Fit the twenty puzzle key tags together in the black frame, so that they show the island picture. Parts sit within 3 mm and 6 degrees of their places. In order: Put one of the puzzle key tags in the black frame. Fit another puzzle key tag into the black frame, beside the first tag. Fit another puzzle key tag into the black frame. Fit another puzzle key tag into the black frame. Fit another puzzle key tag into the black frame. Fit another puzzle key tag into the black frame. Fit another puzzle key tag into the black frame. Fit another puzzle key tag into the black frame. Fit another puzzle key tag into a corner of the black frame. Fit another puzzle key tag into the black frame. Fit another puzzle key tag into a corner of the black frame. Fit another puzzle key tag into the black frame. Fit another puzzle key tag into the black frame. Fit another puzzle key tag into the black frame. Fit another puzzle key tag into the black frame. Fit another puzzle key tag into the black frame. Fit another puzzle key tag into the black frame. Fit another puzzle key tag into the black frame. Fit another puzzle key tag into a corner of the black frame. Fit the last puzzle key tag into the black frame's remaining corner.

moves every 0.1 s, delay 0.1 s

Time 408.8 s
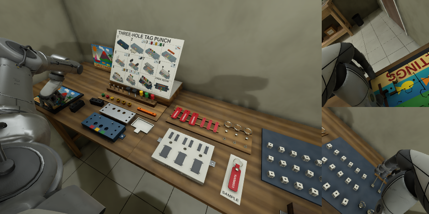C542 R645583271500600500534500594104t509490633i525612635m507613635r489613631e633515162 L359628396494600501543501590021t515475623i518426624m507451568r489453560e399543342 E528542

L500501498e503499501
L500501498501500500500e503499502
hold
L500500498
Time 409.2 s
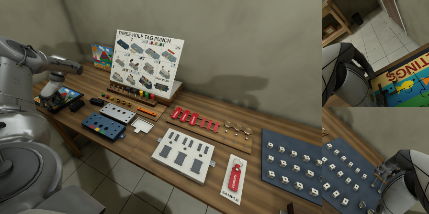C542 R645583271500600500534500594104t509490633i525612635m507613635r489613631e633515162 L359629396494600502542501591021t515475623i518426624m507451568r489453560e399542342 E528542

L500501499
L500502499
hold
hold
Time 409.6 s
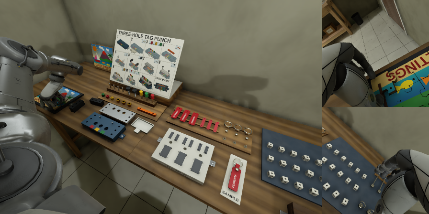C542 R645583271500600500534500594104t509490633i525612635m507613635r489613631e633515162 L358630396494600502542501591021t515475623i518425624m507451568r489453560e399543343 E528542

hold
hold
L501500498
L501501498
hold
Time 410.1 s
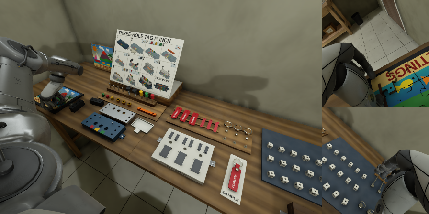C542 R645583271500600500534500594104t509490633i525612635m507613635r489613631e633515162 L359630396494600502542501591021t515475623i518426624m507451568r489453560e399543342 E528542

L500500499
hold
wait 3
L500498499t502492498i501508497
Lt500497499i500503499
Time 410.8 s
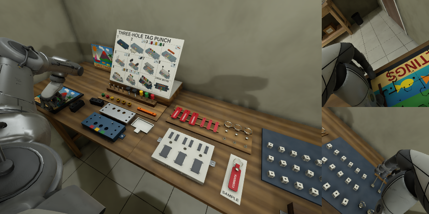C542 R645583271500600500534500594104t509490633i525612635m507613635r489613631e633515162 L359630396494600502542501591021t515475623i518426624m507451568r489453560e399543343 E528542

Lt500501500i500499500
L500499499
Lt500502500i500498500
Lt499503500i499496500m500501504r500502503
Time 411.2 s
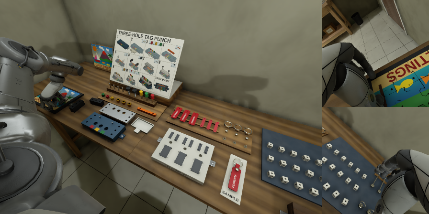C542 R645583271500600500534500594104t509490633i525612635m507613635r489613631e633515162 L359630396494600502542501591022t515476623i518425624m507451568r489453560e400543343 E528542

Lt500502500m500501506r500501505
Lm500500506r500501506
Lm500500506r500501506
L500495499m500501505r500501505
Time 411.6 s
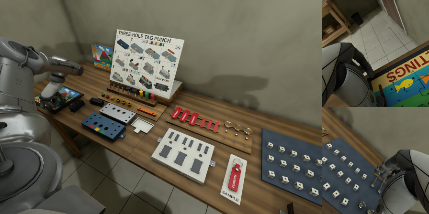C542 R645583271500600500534500594104t509490633i525612635m507613635r489613631e633515162 L359630396494600502542501591025t515478623i517421624m507452574r489455566e400543343 E528542

L500491499t500501500i500499500m500501505r500502504
L500486498t499504500i499496500
L500482498i500496500
L500482498
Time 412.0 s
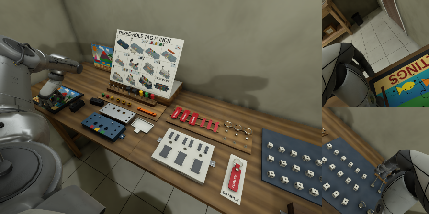C542 R645583271500600500534500594104t509490633i525612635m507613635r489613631e633515162 L358626396494600502542500591028t515480623i516419624m507453580r489457571e399541342 E528542

L500486499i500499500
L500491499
hold
hold
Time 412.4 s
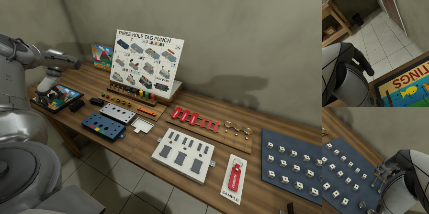C542 R645583271500600500534500594104t509490633i525612635m507613635r489613631e633515162 L358622396494600503542500591031t514482623i516417624m507453580r489457571e397538341 E528542

hold
L503491505500509499500
L506482511499519499500
L508474516499527498500
L509471518499531498500
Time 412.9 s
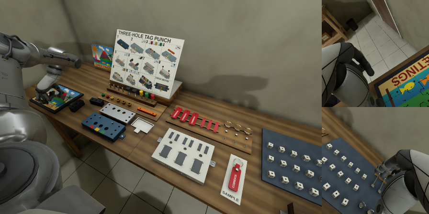C542 R645583271500600500534500594104t509490633i525612635m507613635r489613631e634515162 L360619399495600502554501584031t514482623i516417624m507453580r489457571e397535339 E528542

L509471519499532498500e495480491
L509473518498530498500e496484492
L507478514498524499500e496490494
L505484510499517499500e497494495
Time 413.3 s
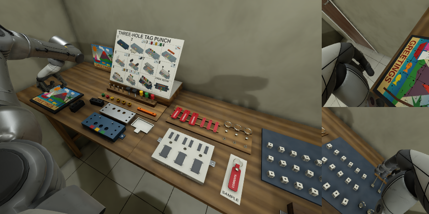C542 R645583271500600500534500594104t509490633i525612635m507613635r489613631e633515162 L364607407499600501585500553031t514482623i516417624m507453580r489457571e394528335 E528542

L503491505500509499500
hold
hold
hold
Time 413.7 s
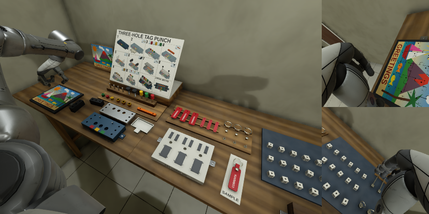C542 R645583271500600500534500594104t509490633i525612635m507613635r489613631e633515162 L365603410500600500592500538031t514482623i516417624m507453580r489457571e392526334 E528542

hold
hold
hold
hold
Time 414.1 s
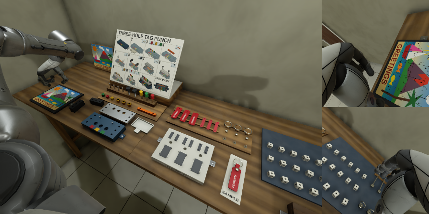C542 R645583271500600500534500594104t509490633i525612635m507613635r489613631e633515162 L365603410500600500592500539031t514482623i516417624m507453580r489457571e392526334 E528542

hold
hold
hold
hold
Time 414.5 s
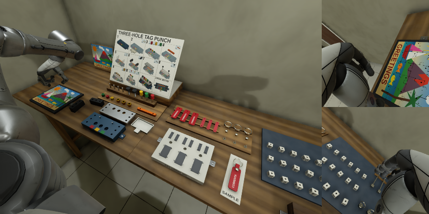C542 R645583271500600500534500594104t509490633i525612635m507613635r489613631e633515162 L365603410500600500592500539031t514482623i516417624m507453580r489457571e392526334 E528542

done
